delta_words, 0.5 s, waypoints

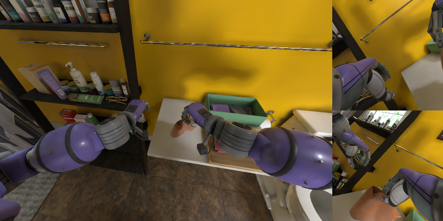R 87 360 314, -19 87 46, -35 -50 80, 5, tips 17 35 125, 25 55 126, 7 56 125, -10 43 56. L -99 374 354, 8 88 48, -13 48 -87, 35, tips 14 -22 125, 24 -72 125, 6 -72 125, -10 -40 66. Base. Head 9 45. Camera 534, 0 70 71, 100 0 0

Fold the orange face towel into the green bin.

R right 1 up 26 away 16 ccw 19 close 5t500520493i497488495m499492496r500499500 L right 0t500500499r500500500 B500500500 E501500
